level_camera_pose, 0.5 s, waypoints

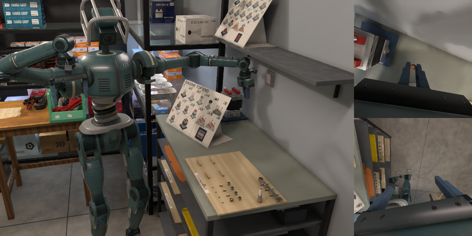R -410 424 1175, 0 100 0, -82 0 -58, 110. L 429 638 1824, 18 98 5, 40 -2 -92, 15. Base. Camera 842, 0 40 92, 100 -1 0
R398606544500600500418500442110 L607659706518598505540498408015 B500500500

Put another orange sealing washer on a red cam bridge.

L603657739519598505540497408009
